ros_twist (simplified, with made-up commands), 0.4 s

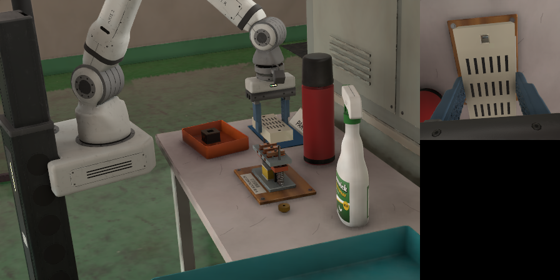R 355 -410 972, -1 0 -100, -98 21 1, 56. Camera -471 -1783 1553, 40 84 -36, 89 -46 -8

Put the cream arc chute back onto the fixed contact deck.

twist: {linear: {x: 0.032, y: 0.065, z: -0.048}, angular: {x: 0.00, y: 0.00, z: 0.00}}
gripper: {position: 0.046}
